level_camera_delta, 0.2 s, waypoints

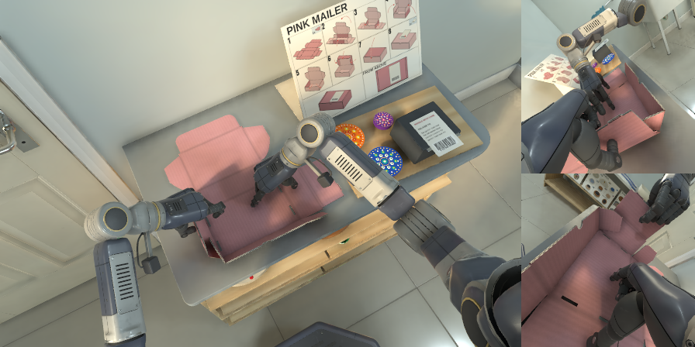R -19 902 400, -1 100 0, -91 -1 -42, 72, tips 15 -14 121, 15 103 125, 6 44 75, -10 40 66, -22 39 60. L -170 822 299, 18 98 10, -86 21 -46, 29, tips 16 -17 107, 16 -77 108, 6 -44 74, -10 -40 66, -22 -39 60. Base. Camera 915, -5 89 46, 100 6 0

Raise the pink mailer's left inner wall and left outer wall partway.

R501515499500500498485t498506501i501488502m500500500r500500500l500500500 L520498512500500500499t500500500i500501499m500500500r500500500l500500499 B500500500
